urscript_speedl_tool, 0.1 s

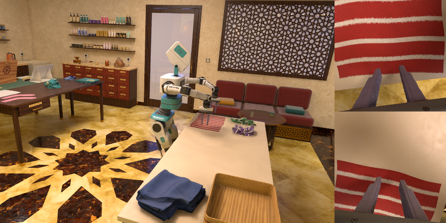R 405 802 2215, 0 100 0, -95 0 31, 42. L 559 802 2624, -1 100 0, -95 -1 30, 42. Base. Camera 857, 1 30 95, 100 -5 0

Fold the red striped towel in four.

speedl(in_tool([0.000, 0.000, 0.000, 0.00, 0.00, 0.00]), a=5) # right
rq_move(171) # right
speedl(in_tool([0.002, -0.009, 0.008, 0.00, 0.00, 0.00]), a=5) # left
rq_move(172) # left
set_base([0.000, 0.000, 0.00])
